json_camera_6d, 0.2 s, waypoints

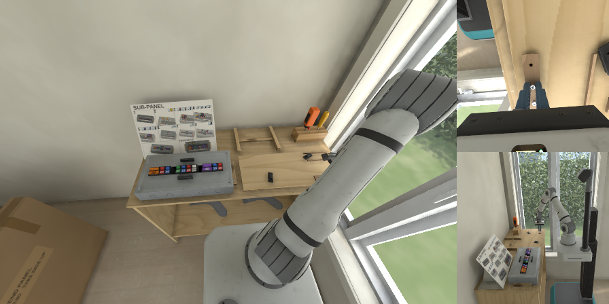R 504 117 767, -1 66 75, -8 -75 66, 10. Base. Head -5 49. Camera 694, 0 -66 -76
{"arm": {"position": [0.504, 0.117, 0.767], "rotation": [-0.997, 0.058, -0.058, -0.082, -0.749, 0.657], "gripper": 0.010}, "base": [0.000, 0.000, 0.000], "head": [-0.086, 0.856]}

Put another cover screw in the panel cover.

{"arm": {"position": [0.504, 0.110, 0.759], "rotation": [-0.997, 0.058, -0.058, -0.082, -0.749, 0.657], "gripper": 0.000}, "base": [0.000, 0.000, 0.000], "head": [-0.085, 0.856]}
